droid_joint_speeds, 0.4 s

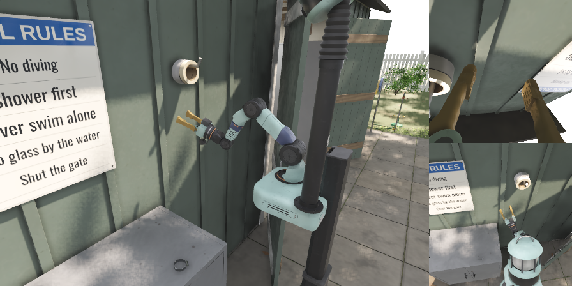R joints -7 40 113 -10 -88 0, 535 93 1409, 87 27 41, -26 96 -8, 70. Torso joints 976. Camera -244 852 1700, 58 -73 -36, -78 -62 0

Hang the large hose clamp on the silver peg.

[-0.22, 0.16, 0.29, -0.17, 0.08, -0.11, 0.30, 0.000]
